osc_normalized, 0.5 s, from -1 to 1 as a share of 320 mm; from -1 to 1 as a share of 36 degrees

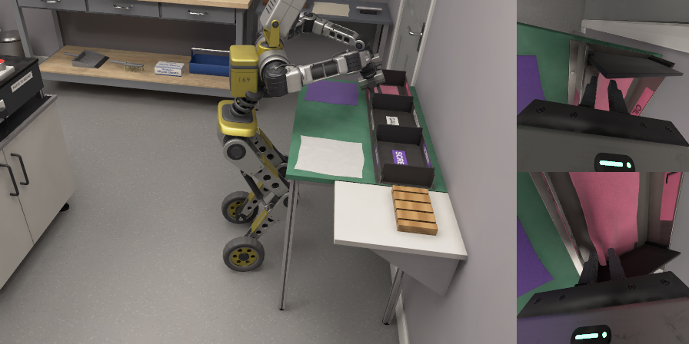R 565 72 40, 46 -10 -88, 86 -18 47, 20. L 609 268 41, 46 -10 -88, 86 -19 47, 20. Base. Camera -184 -1840 1002, 9 81 -58, 100 -8 4

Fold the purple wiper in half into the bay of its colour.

[-0.129, 0.030, 0.204, 0.052, 0.225, 0.001, 0.48, -0.129, 0.029, 0.203, 0.054, 0.218, 0.001, 0.46, 0.000, 0.000, 0.000]
